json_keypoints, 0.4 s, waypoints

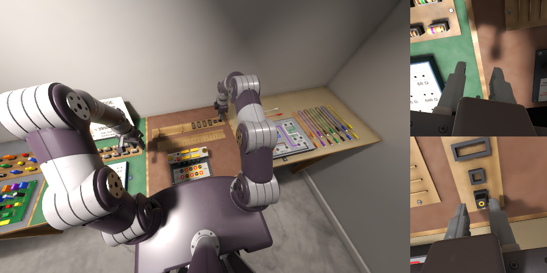R 557 -239 65, -1 1 -100, 100 -1 -1, 28. L 398 243 135, -1 0 -100, -33 -94 0, 33. Base. Camera 11 -16 754, 51 -11 -85, -22 -98 0
{"right": {"points": [558.4, -240.0, 185.3, 532.9, -239.1, 65.6, 580.6, -239.3, 64.9]}, "left": {"points": [399.3, 243.2, 255.2, 389.7, 218.2, 135.2, 407.2, 268.5, 135.2]}, "base": [0.0, 0.0, 0.000]}

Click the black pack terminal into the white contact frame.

{"right": {"points": [560.4, -243.3, 151.1, 536.1, -242.7, 31.2, 583.8, -243.9, 31.0]}, "left": {"points": [399.1, 243.5, 255.2, 389.4, 218.4, 135.2, 407.0, 268.7, 135.1]}, "base": [0.0, 0.1, 0.000]}
